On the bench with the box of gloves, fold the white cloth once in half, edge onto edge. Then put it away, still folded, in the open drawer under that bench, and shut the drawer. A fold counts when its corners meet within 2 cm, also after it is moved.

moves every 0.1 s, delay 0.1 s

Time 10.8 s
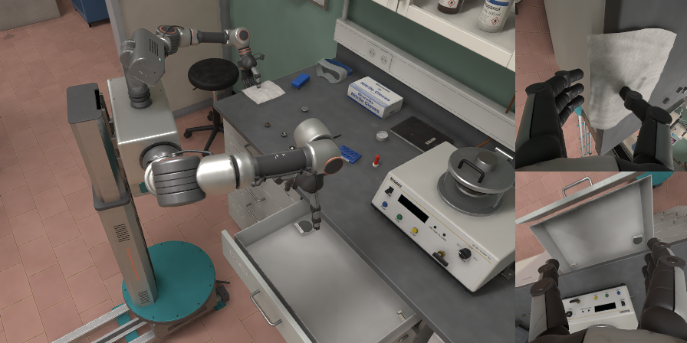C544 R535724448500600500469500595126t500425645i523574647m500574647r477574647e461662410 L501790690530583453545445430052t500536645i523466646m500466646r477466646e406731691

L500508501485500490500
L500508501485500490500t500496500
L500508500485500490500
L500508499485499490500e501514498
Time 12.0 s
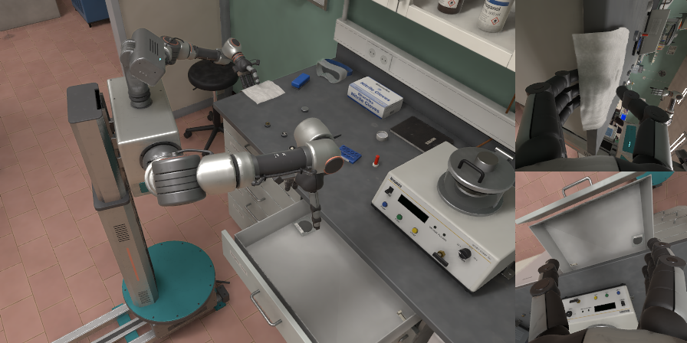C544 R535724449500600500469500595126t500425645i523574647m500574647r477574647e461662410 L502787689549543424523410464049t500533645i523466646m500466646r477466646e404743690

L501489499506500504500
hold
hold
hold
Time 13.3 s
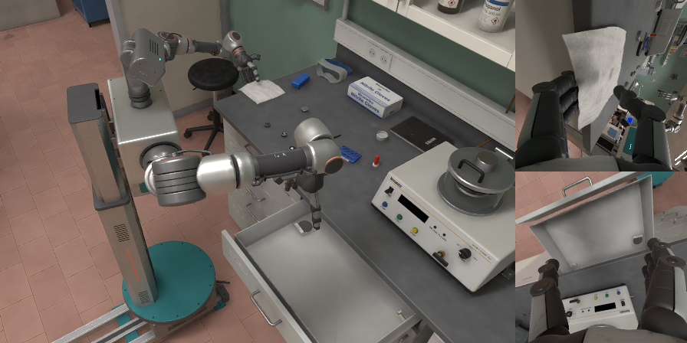C544 R535724449500600500469500595126t500425645i523574647m500574647r477574647e461662410 L501783689547550427527414458035t500527645i523475646m500475646r477475646e403739691

L499501501t500495500i500505500m500505500r500505500
L499501502t500494500i500505500m500505500r500505500
Lt500495500i500505500m500505500r500505500
L499500501t500495500i500505500m500505500r500505500
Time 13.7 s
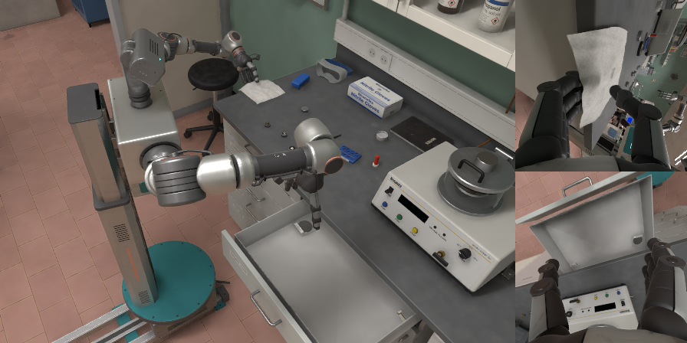C544 R535724449500600500469500595126t500425645i523574647m500574647r477574647e461662410 L501784690547550427527414458023t500521645i523480646m500480646r477480646e403739691

L499500501t500495500i500505500m500505500r500505500
L499501502t500495500i500505500m500505500r500505500
L499501502t500495500i500505500m500505500r500505500
L499501501t500495500i500505500m500505500r500505500
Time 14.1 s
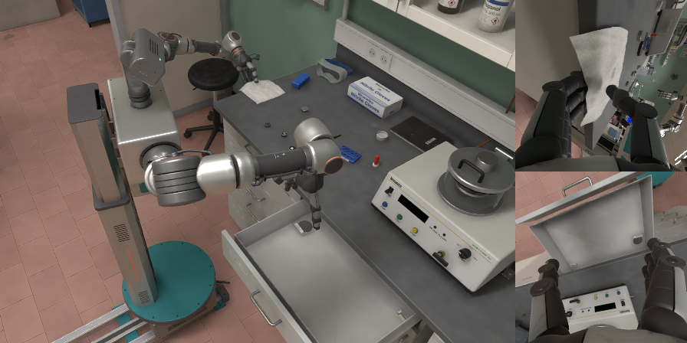C544 R535724449500600500469500595126t500425645i523574647m500574647r477574647e461662410 L501784690547550427527414458012t500516645i523486647m500486647r477486647e403739691

L499501501t500495500i500505500m500505500r500505500
Lt500495500i500505500m500505500r500505500
Lt500495500i500505500m500505500r500505500
Lt500495500i500505500m500505500r500505500
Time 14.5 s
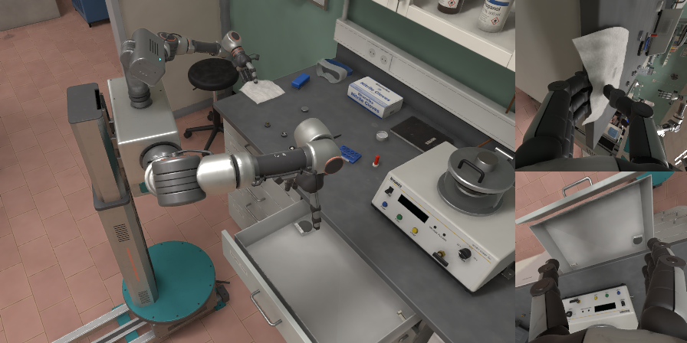C544 R535724449500600500469500595126t500425645i523574647m500574647r477574647e461662410 L500784691547550427527414458002t500511645i523491647m500491647r477491647e402739691

Lt500495500i500505500m500505500r500505500
Lt500494500i500505500m500506500r500505500
Lt500493499i500505500m500507499r500505500
Lt500494498i500502499m500505498r500502499
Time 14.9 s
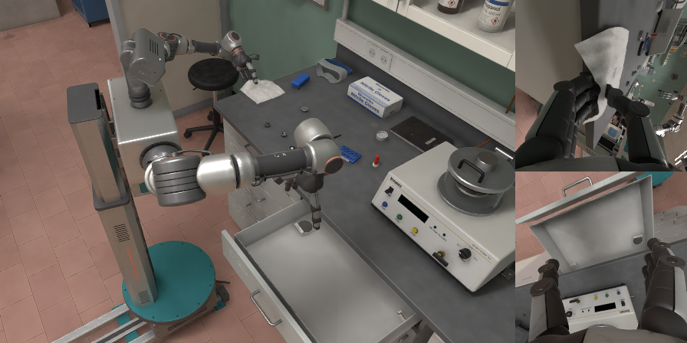C544 R535724449500600500469500595126t500425645i523574647m500574647r477574647e461662410 L500784691547550427527414458000t500509647i523497647m500492649r477497647e402739691

L500499500t500490495i500503498m500508496r500503498
L501497499504499503500i500503498m500509496r500503498
L502494498508499506500t500490496m500509497
L502492496512500508500r500502500
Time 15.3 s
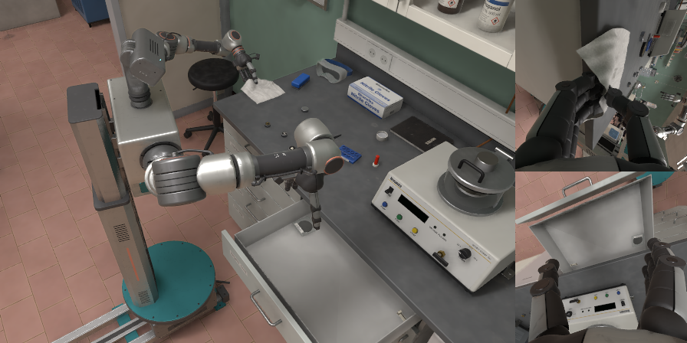C544 R535724449500600500469500595126t500425645i523574647m500574647r477574647e461662410 L501783690546555430530416454000t500507646i523500645m500491648r477500645e402738691

L502491496514501510500i500501500
L503491495515500510500
L504492494515500510500
L504492494515500510500
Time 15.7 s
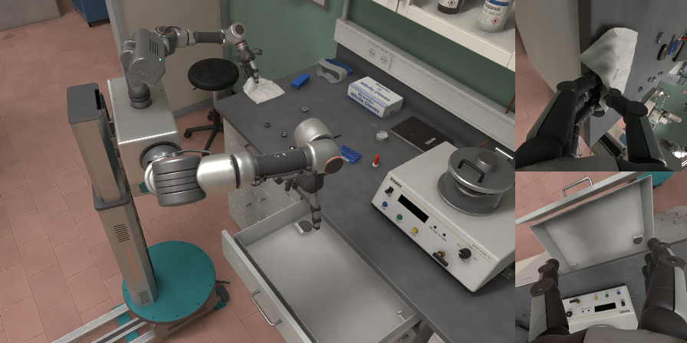C544 R535724449500600500469500595126t500425645i523574647m500574647r477574647e461662410 L502780689537574443540432438000t500506646i523501645m500491649r477501645e402732691

L504492494515500510500
L505493494515500510500
L505493492515500511500
L506494492515500511500e518484497
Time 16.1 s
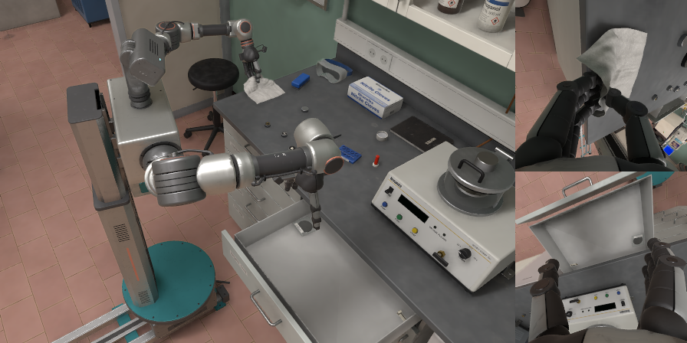C544 R535724449500600500469500595126t500425645i523574647m500574647r477574647e461662410 L503777686525589462549455425000t500506646i523501645m500490649r477502645e407727691

L506495491515500510500e519484497
L506495491515500510500e521486496
Re500501500 L507495491515500510500e525486494
L507496490515500510500
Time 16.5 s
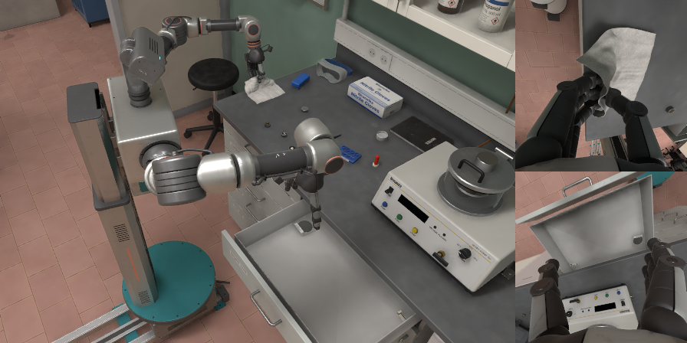C544 R535724449500600500469500595126t500425645i523574647m500574647r477574647e461661410 L505775683511598484554480418000t500506646i523501645m500490649r477502645e415720690

L507497489515500511500
L508497489515500511500
L507498489515500510500
L508499489515500510500
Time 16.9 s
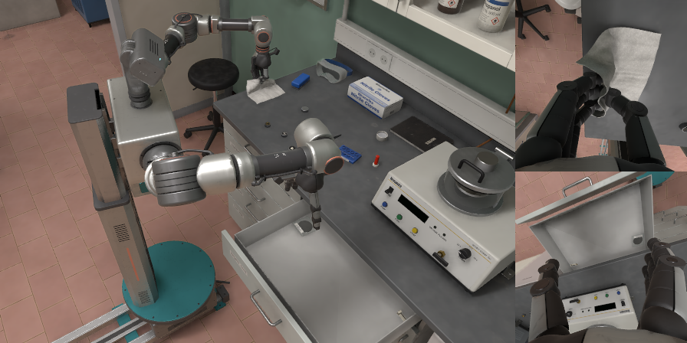C544 R535724449500600500469500595126t500425645i523574647m500574647r477574647e461662410 L508774679495600507555508417000t500506646i523501645m500490649r477502645e427715686

L508500488515500510500
L509501487515500510500
L509503487515500510500
L510505486515500510500
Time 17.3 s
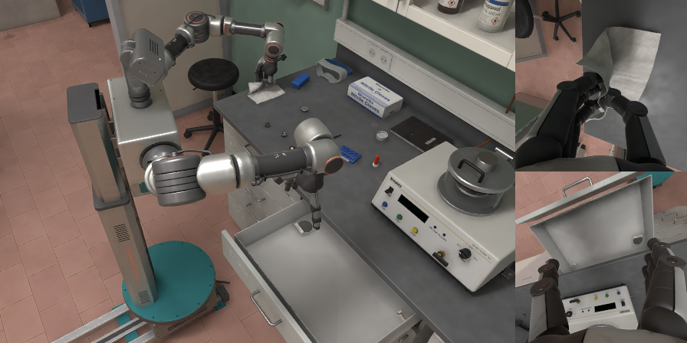C544 R535724449500600500469500595126t500425645i523574647m500574647r477574647e461662410 L511774674481594529552534422000t500506646i523501645m500490650r477502645e441711679

L511508484515500510500
L512512482513500509500
L512514482508500505500
L508511488499500499500
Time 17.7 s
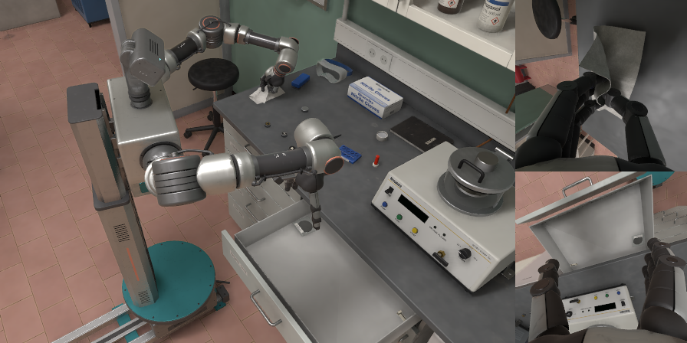C544 R535724449500600500469500595126t500425645i523574647m500574647r477574647e461662410 L516778667469583547546556431000t500505646i523501645m500490650r477502645e456711668

L503507495490500493500
L499504500485500490500
L498502503484500489500
L499501503484500489500
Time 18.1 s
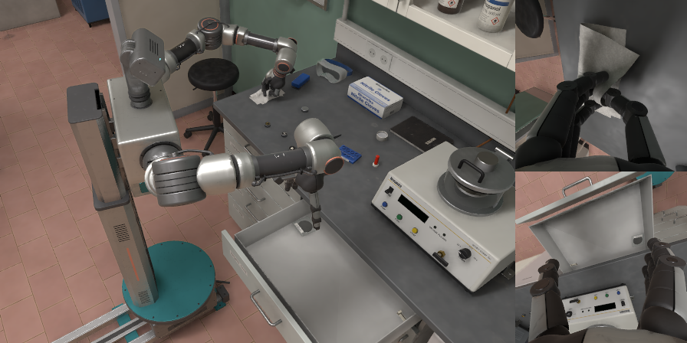C544 R535724449500600500469500595126t500425645i523574647m500574647r477574647e461662410 L517781665477591534551541424000t500505646i523501645m500490650r477502645e454713670

L499501502485500490500
L498502502485500490500e474506517
L498502503485500490500
L498502503485500490500
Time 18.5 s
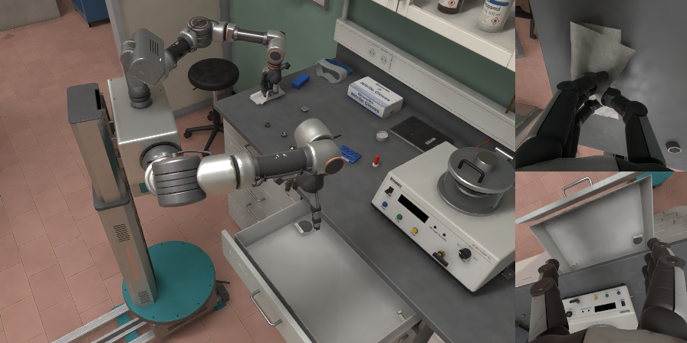C544 R535724448500600500469500595126t500425645i523574647m500574647r477574647e461662410 L517782665492599512555514418000t500505646i523501645m500490650r477502645e443716678

L498502503485500490500
L498504503485500490500
L499505502487500491500
L499503501492500494500
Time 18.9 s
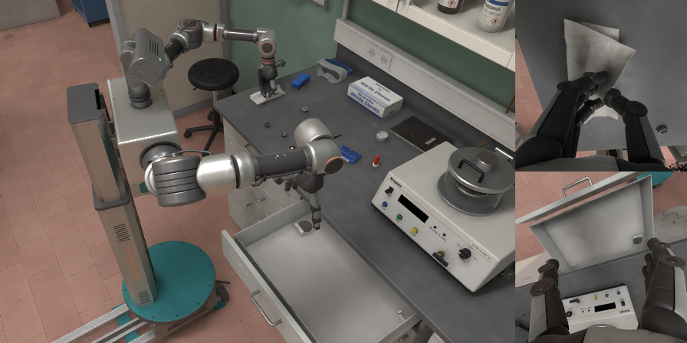C544 R535724449500600500469500595126t500425645i523574647m500574647r477574647e461662410 L517783666507599490555488417000t500505646i523501645m500490650r477502645e432721684

L500503500
hold
hold
L501505499500500501500r500499500
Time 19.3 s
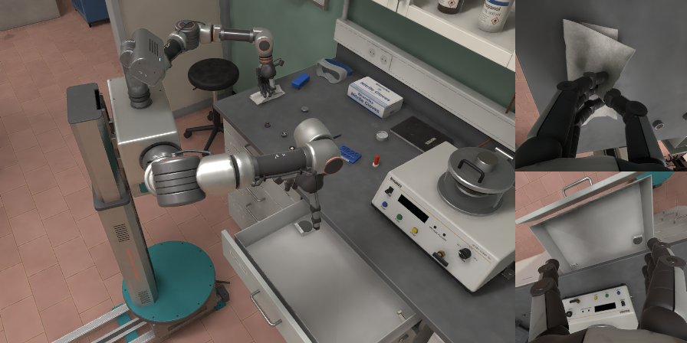C544 R535724448500600500469500595126t500425645i523574647m500574647r477574647e461662410 L517783666510598485555482418000t500505646i523501645m500490649r477502645e429723686

L501506498t500501498i500492501m500504497r500492501
L502506497t500516500i500481502m500490498r500481502
L502505496501500501500t500525499i500477501m500485497r500477501
L502503497t500525500i500476501m500480499r500476501
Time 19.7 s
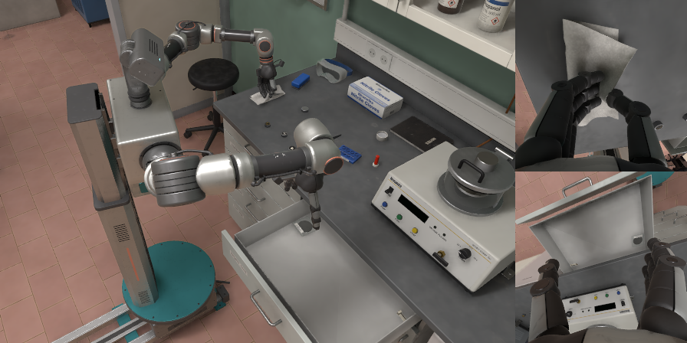C544 R535724448500600500469500595126t500425645i523574647m500574647r477574647e461662410 L517784665510598485555482418004t500511645i523491646m500489646r477491646e429723686

L502502497t500517499i500480500m500478500r500480500
L501503498i500483500m500481500r500482500
L501504498t500503500i500486500m500485500r500486500
L502504498r500489500
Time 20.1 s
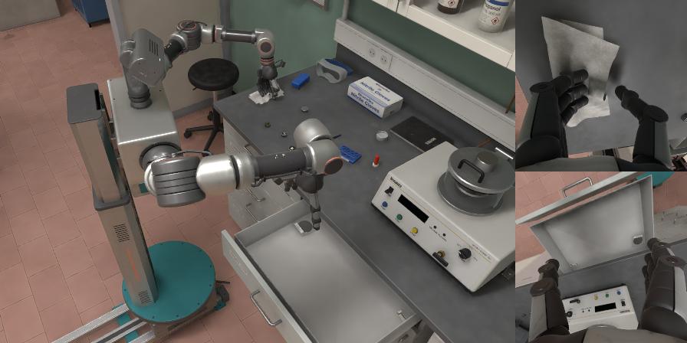C544 R535724448500600500469500595126t500425645i523574647m500574647r477574647e461662410 L518783664510599486555483418044t500531645i523471646m500469645r477472646e431723685

L502504498i500492501r500492501
L501504499i500495501m500495501
L501503499m500498502
L501498499i500498502m500500502r500498502
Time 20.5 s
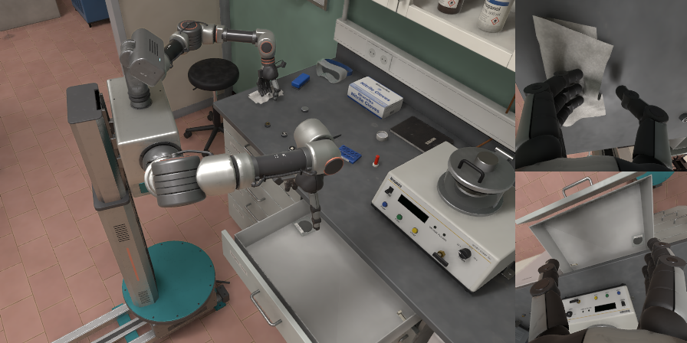C544 R535724448500600500469500595126t500425645i523574647m500574647r477574647e461662410 L519783663509599486555483418051t500532645i523465646m500463645r477465646e431723685

L501491499i500500502m500502502r500499502
L501481501501500501500i500504501m500504501r500504501
L500474504503500503500i500506500m500506500r500506500
L499470509506501504500i500505499m500505499r500506499
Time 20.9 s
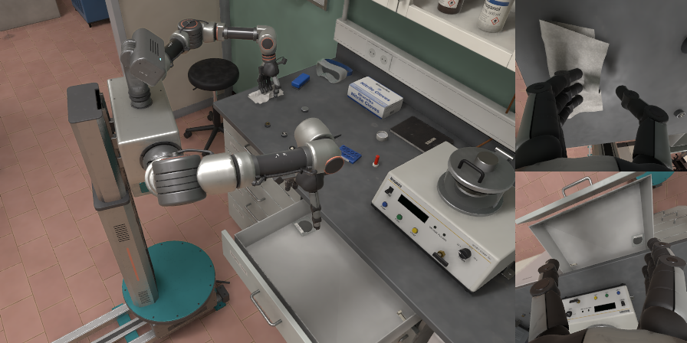C544 R535724449500600500469500595126t500425645i523574647m500574647r477574647e461662410 L519777663508599487555485418049t500532645i523466648m500465647r477465648e432721684

L499467514508501505500m500504499
L499467515509501506500e512475492
L499470514509500506500i500501500e510478492
L499476510507500505500e509485493
